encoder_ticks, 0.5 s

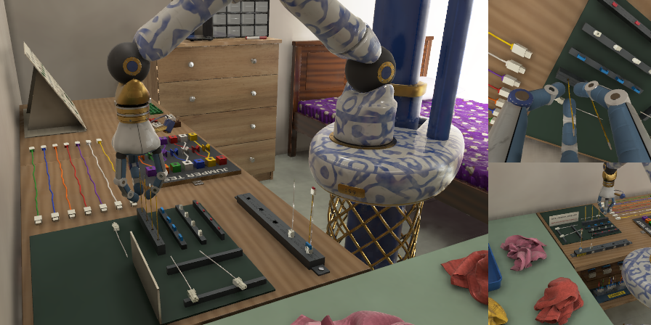R joints 32 46 -2 82 2 53 -92, 517 -294 66, -1 1 -100, 53 85 0, 15, tips 0 -16 147, 13 7 146, -14 8 147. Torso joints 480. Camera 1073 298 430, -79 -50 -36, -54 84 1
2406,2569,2025,2978,2070,2651,998,15,0,-16,147,13,7,146,-14,8,147,480

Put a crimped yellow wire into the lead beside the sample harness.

2406,2573,2025,2982,2070,2640,999,5,0,-10,147,9,5,146,-8,5,147,480
